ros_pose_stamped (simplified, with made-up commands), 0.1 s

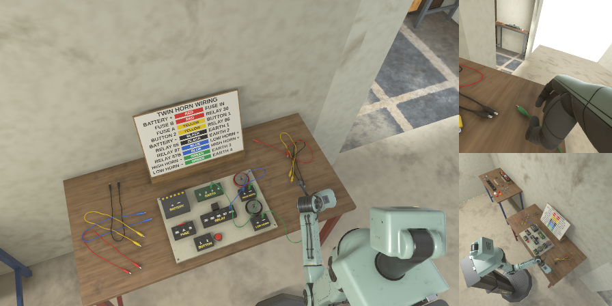R 507 -243 35, 34 -8 -94, -7 -100 6, 12, tips 22 34 129, 24 78 130, 8 52 89, -14 48 80. Base. Camera -84 447 1574, 52 -21 -83, -33 -94 3
pose: {position: {x: 0.5067, y: -0.2428, z: 0.0348}, orientation: {x: 0.983, y: -0.028, z: 0.176, w: 0.035}}
gripper: {position: 0.0120}
thumb: {thumb_x: 0.0217, thumb_y: 0.0342, thumb_z: 0.1287}
index: {index_x: 0.0237, index_y: 0.0784, index_z: 0.1302}
middle: {middle_x: 0.0081, middle_y: 0.0523, middle_z: 0.0894}
ring: {ring_x: -0.0135, ring_y: 0.0482, ring_z: 0.0795}
base: {forward: 0.0000, left: 0.0000, turn_left: 0.000}

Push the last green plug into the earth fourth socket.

pose: {position: {x: 0.5275, y: -0.2396, z: 0.0390}, orientation: {x: 0.979, y: -0.033, z: 0.200, w: 0.010}}
gripper: {position: 0.0117}
thumb: {thumb_x: 0.0225, thumb_y: 0.0345, thumb_z: 0.1285}
index: {index_x: 0.0238, index_y: 0.0785, index_z: 0.1301}
middle: {middle_x: 0.0074, middle_y: 0.0526, middle_z: 0.0901}
ring: {ring_x: -0.0135, ring_y: 0.0485, ring_z: 0.0794}
base: {forward: 0.0001, left: 0.0000, turn_left: 0.000}
